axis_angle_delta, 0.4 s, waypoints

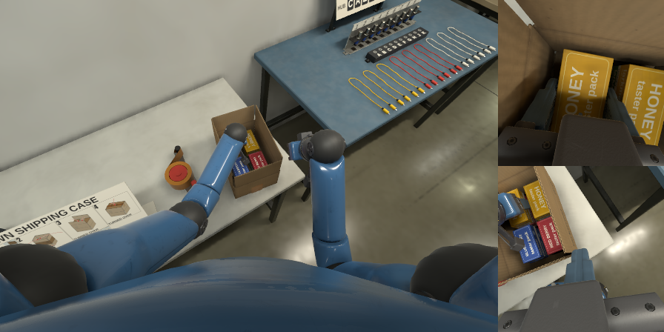R 483 -149 1044, 50 9 -86, 17 -99 -1, 0. L 630 75 843, 38 14 -91, 35 -94 0, 62. Base. Head 0 61. Camera 96 0 1654, 48 0 -88, 0 -100 0

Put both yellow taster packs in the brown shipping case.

right position: -6.5 6.6 -2.0; rotation: 0.07 -0.40 0.91 6.4
left position: 0.0 0.1 0.7; rotation: 0.95 -0.27 -0.15 0.3; gripper: 7.7
base: 0.0 0.0 0.0
head: 0.1 0.0
